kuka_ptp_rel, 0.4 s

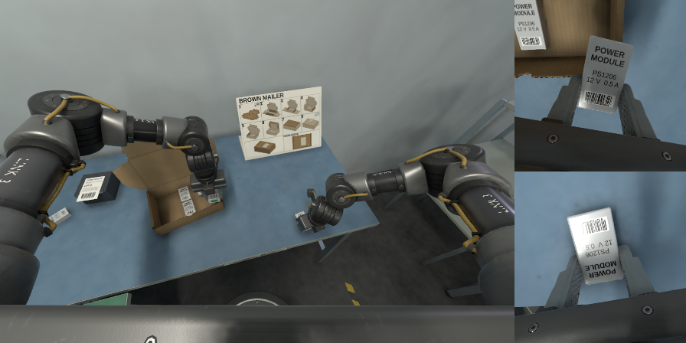R joints 70 30 -118 105 -47 -35 -46, 436 -190 19, 20 9 -98, 38 -93 0, 41. L joints 86 20 -113 96 -66 -6 -4, 500 162 127, 0 0 -100, 20 -98 0, 41. Torso joints 863. Base. Head 0 52. Camera 126 0 752, 62 0 -79, 0 -100 0

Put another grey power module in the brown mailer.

R: PTP_REL {A1 7.21, A2 2.74, A3 2.03, A4 12.16, A5 -10.17, A6 0.79, A7 11.30}
R: GRIP(35.5)
L: PTP_REL {A1 3.38, A2 4.81, A3 0.85, A4 4.21, A5 -1.33, A6 0.03, A7 -0.84}
L: GRIP(31.2)
